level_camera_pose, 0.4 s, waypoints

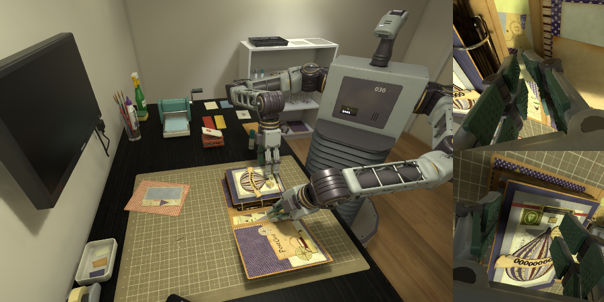R 153 541 651, 4 98 -20, 20 -21 -96, 67. L 163 599 477, -39 86 33, 33 47 -82, 14. Camera 626, 0 59 81, 100 0 0
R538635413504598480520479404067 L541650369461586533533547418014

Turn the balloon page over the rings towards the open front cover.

R540621406510589456519455413065 L541651370461586534533547418014
